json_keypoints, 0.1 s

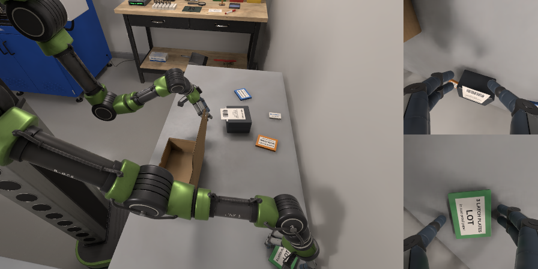R 737 -464 16, -1 0 -100, -65 76 0, 92, tips 0 -54 146, 12 55 147, -12 56 147. L 607 140 91, 53 -31 -79, 18 95 -25, 60, tips 0 39 145, 12 -38 146, -12 -38 146. Base. Camera 450 -555 753, 12 65 -75, 98 -18 0
{"right": {"points": [737.7, -464.3, 136.0, 773.7, -506.8, 15.8, 700.4, -421.8, 16.2], "thumb": [0.0, -54.0, 145.6], "index": [11.5, 55.1, 146.7], "middle": [-11.5, 55.5, 146.7]}, "left": {"points": [543.0, 177.5, 185.8, 614.1, 178.1, 81.2, 599.5, 102.0, 101.5], "thumb": [0.0, 39.3, 145.2], "index": [11.5, -37.9, 146.5], "middle": [-11.5, -37.9, 146.4]}, "base": [0.0, 0.0, 0.000]}

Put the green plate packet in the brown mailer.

{"right": {"points": [737.0, -463.7, 132.4, 773.5, -506.8, 12.3, 699.7, -421.2, 12.4], "thumb": [0.0, -55.6, 145.6], "index": [11.5, 53.7, 146.9], "middle": [-11.5, 55.0, 146.9]}, "left": {"points": [542.9, 177.8, 185.6, 614.0, 178.4, 81.0, 599.4, 102.1, 101.4], "thumb": [0.0, 39.5, 145.2], "index": [11.5, -38.0, 146.4], "middle": [-11.5, -38.0, 146.3]}, "base": [0.0, 0.1, 0.000]}
